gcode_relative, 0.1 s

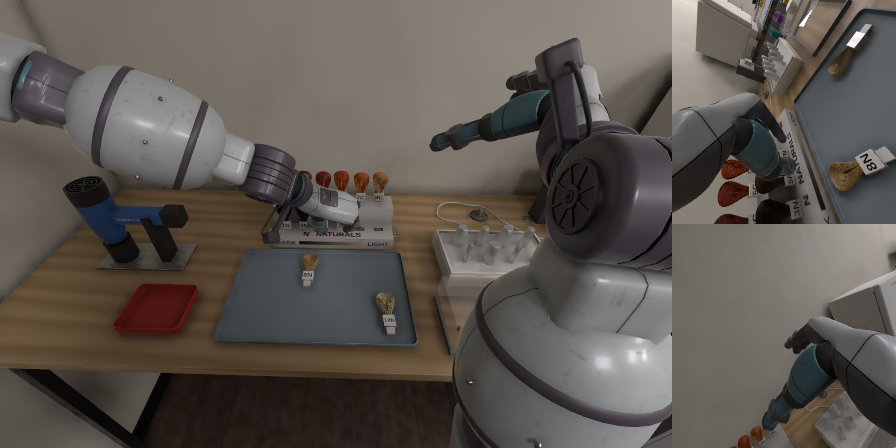R 672 24 401, 62 68 -39, 79 -52 33, 119, tips 21 -14 152, 30 130 154, 6 130 155. L 719 262 86, 46 22 -86, -47 88 -2, 19, tips 22 -30 154, 23 -85 155, 9 -53 92. Camera 226 36 540, 71 32 -63, 42 -91 0

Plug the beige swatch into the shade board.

T1 G91 G1 X0.0 Y0.1 Z0.0
T2 G91 G1 X-5.1 Y1.2 Z0.8 A-0.9 B1.9 C-0.4 S19.0
